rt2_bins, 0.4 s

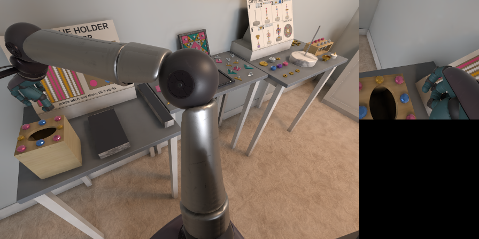R 577 253 222, 0 0 -100, 80 60 0, 33, tips 15 14 109, 16 80 109, 6 43 74, -9 40 65, -21 39 60. Base. Camera 10 110 578, 59 -38 -71, -54 -84 0

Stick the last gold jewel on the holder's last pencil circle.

0 129 124 129 128 128 128 168 128 128 128 128 128 128 128 128 128 128 128 128 128 128 128 128 128 128
